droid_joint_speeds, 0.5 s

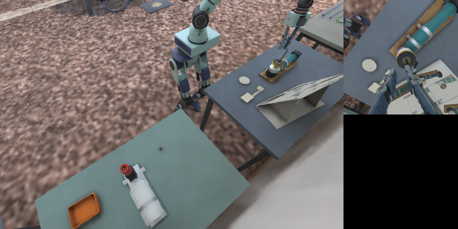R joints -49 29 -11 87 -6 61 74, 475 323 1062, 16 -10 -98, 51 86 0, 23. Torso joints 386. Base. Camera 780 -755 1690, -43 29 -86, 59 81 -2

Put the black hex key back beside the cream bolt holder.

[0.11, -0.24, 0.19, 0.75, -0.39, -1.01, -0.96, 0.83, 0.000, 0.000, 0.000, 0.000]
